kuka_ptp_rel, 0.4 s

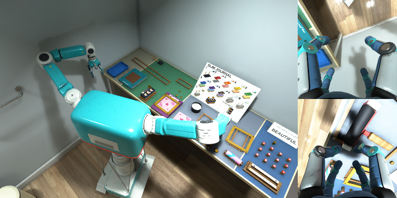R joints 41 138 -77 115 122 -53 21, 195 -620 103, 1 0 -100, 77 -64 1, 37, tips 0 -25 123, 24 0 123, 0 25 123, -25 0 123. L joints 112 87 -95 114 -67 86 -134, 404 344 208, -1 0 -100, -100 0 1, 93, tips 0 53 123, 53 0 124, 0 -53 123, -54 0 123. Torso joints 368. Base. Camera -486 -414 1194, 60 21 -77, 33 -94 -1

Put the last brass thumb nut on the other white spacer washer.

R: PTP_REL {A1 2.23, A2 -2.86, A3 -10.52, A4 -10.60, A5 4.02, A6 1.88, A7 -15.57}
R: GRIP(36.2)
L: PTP_REL {A1 -0.03, A2 0.01, A3 -0.01, A4 -0.04, A5 -0.01, A6 -0.02, A7 -0.06}
L: GRIP(92.8)
